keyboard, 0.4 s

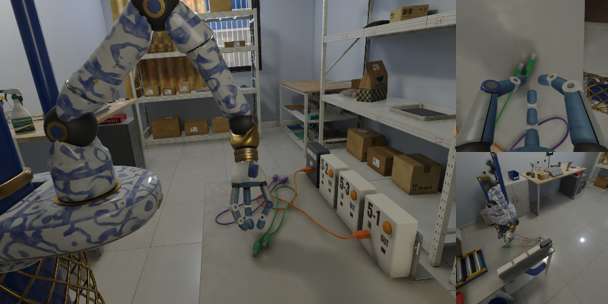R 28 378 571, 0 87 -50, -91 21 35, 24, tips 0 -20 147, 18 10 146, -17 10 147. Base. Camera 1224, -2 32 95, 100 8 0

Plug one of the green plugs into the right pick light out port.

> a11 f17 s26 q6 x1
